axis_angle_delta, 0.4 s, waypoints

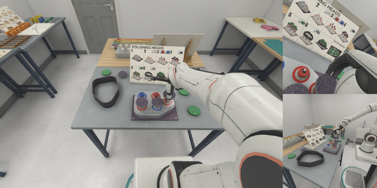R 519 -36 148, 0 -1 -100, 95 -32 0, 69, tips 21 20 177, 34 110 178, 9 110 177, -14 60 80, -31 59 72. Base. Camera 19 154 713, 66 -2 -75, -3 -100 0

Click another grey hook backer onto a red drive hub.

position: 0.0 0.2 -0.1; rotation: 1.00 0.09 0.00 0.7; gripper: 5.4; thumb: 0.5 4.6 -1.1; index: -0.2 -2.2 -0.4; middle: -0.1 -2.2 -0.6; ring: 0.0 0.1 -0.1; little: 0.1 0.0 0.0
base: 0.0 0.0 0.0
